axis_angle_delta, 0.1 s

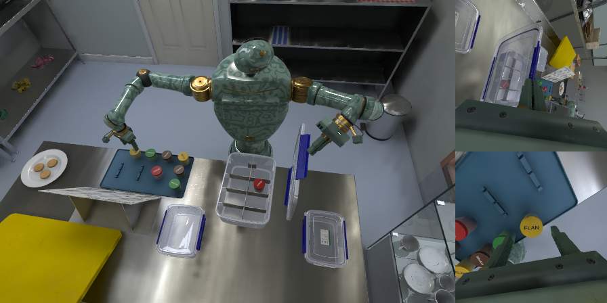R 295 -623 115, 0 0 -100, -45 -89 0, 75. L 509 232 426, 41 -65 -64, -6 -72 69, 2. Base. Camera 1062 34 1204, -57 -10 -82, -9 99 -7

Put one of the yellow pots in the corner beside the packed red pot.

right position: -0.1 0.0 -3.2; rotation: -0.29 -0.95 0.12 0.2
left position: 0.0 0.0 0.1; rotation: -0.99 0.14 0.08 0.3; gripper: 0.0
base: 0.0 0.0 0.0
